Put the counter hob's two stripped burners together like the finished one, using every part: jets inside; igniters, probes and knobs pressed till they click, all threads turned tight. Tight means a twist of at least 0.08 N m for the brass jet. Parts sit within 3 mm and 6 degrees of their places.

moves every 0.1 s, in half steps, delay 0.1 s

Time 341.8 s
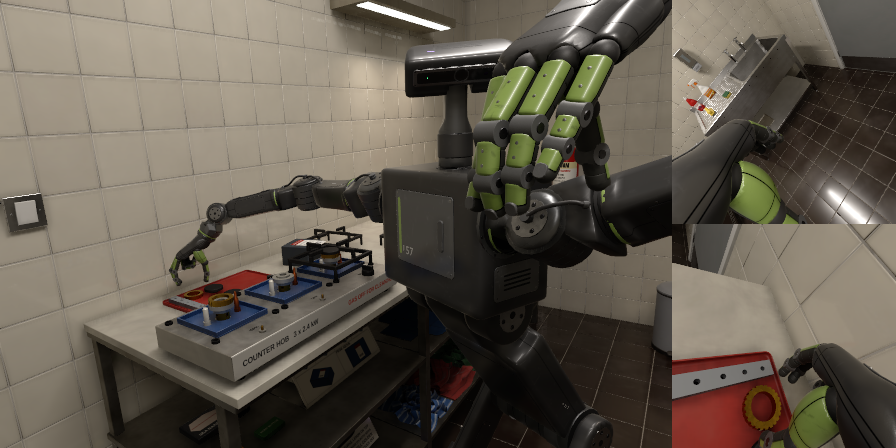C512 R382608574500600500401500486066t515506624i523587625m506587625r490540566l478539559e479546568 L539514327501600501588499548096t515512623i521394624m504394625r487393622l472396602e620509349

hold
R502498497
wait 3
R502506501t500503500i500498500m500498500
R502514501t501510500i500495500m500495500r500500498l501501499
R501522498t500505500i500498500m500498500r500501500l501500500
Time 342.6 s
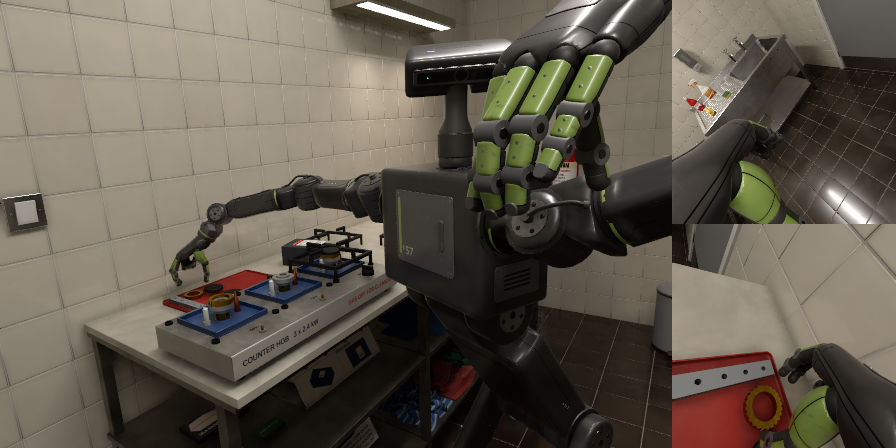C512 R382609574500600500401500486063t515508624i523586625m506586625r490540566l478539559e479547568 L539514327501600501588499548096t515512623i521394624m504394625r487393622l472396602e620509349

R502526497501500498500t500499500m500501500r500500501
R501530498i500502500r500500501
R501528498
R500522500
R501514498t500499500
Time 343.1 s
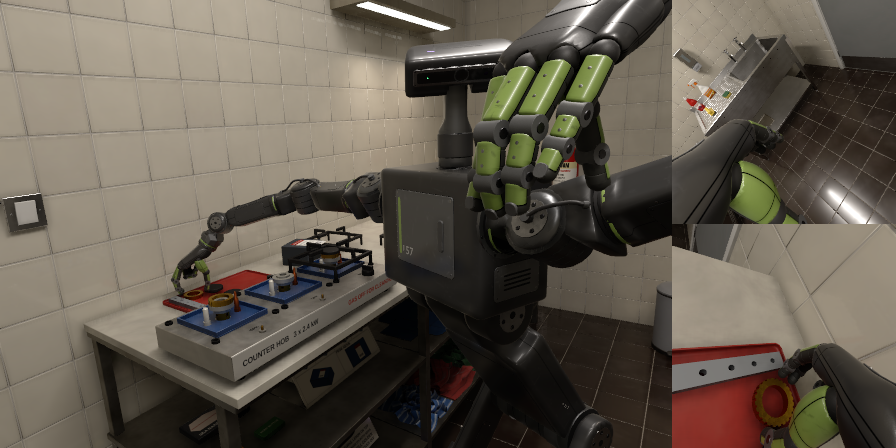C512 R383617574501600500401501486061t515509624i523585625m506586625r490540566l479539560e477549566 L539514327501600501588499548096t515512623i521394624m504394625r487393622l472396602e620509349

hold
hold
hold
Rt500505500i500495500m500495500
hold
Ri500495500m500495500
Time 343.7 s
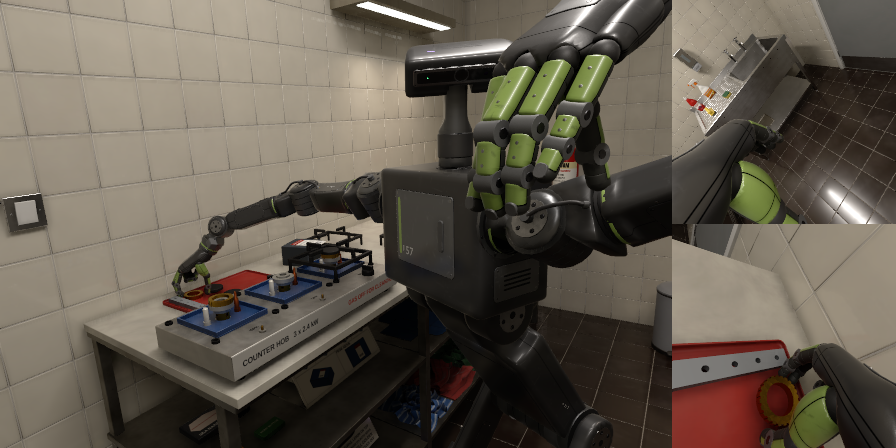C512 R383618574500600500401501486057t515511625i523583625m506583625r490540566l479539560e477549566 L539514327501600501588499548096t515512623i521394624m504394625r487393622l472396602e620509349

Rt500504500i500495500m500495500
Rt500504500i500495500m500495500
Rt500499500i500495500m500495500
Rt500504500i500499500m500499500
Rt501513498i500496499m500496498r500500497l500500498
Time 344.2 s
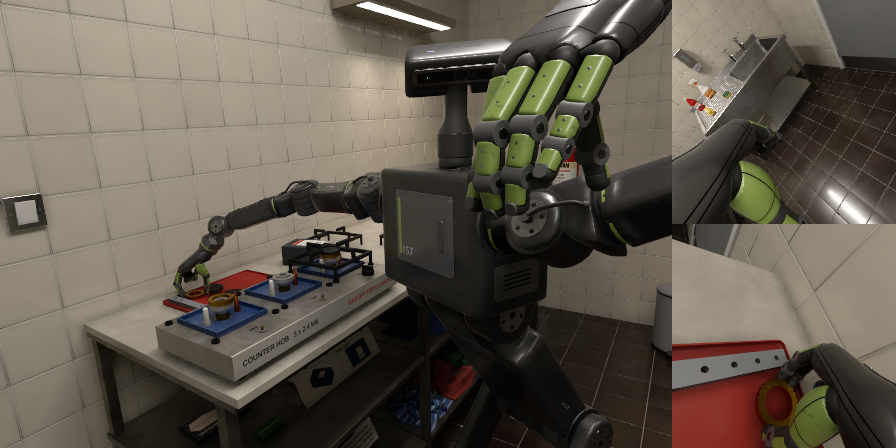C512 R383618574500600500401501486050t515512625i524577626m506577626r490540566l479539560e477549566 L539514327501600501588499548096t515512623i521394624m504394625r487393622l472396602e620509349

Rt502522497i499493499m500493498l500500497
Ri499491499m500492498r500500497
Rt501521497i499488499m500489498r500500497l501500497
Rt501520496r500500497
Ri499488498r500500497l501501498
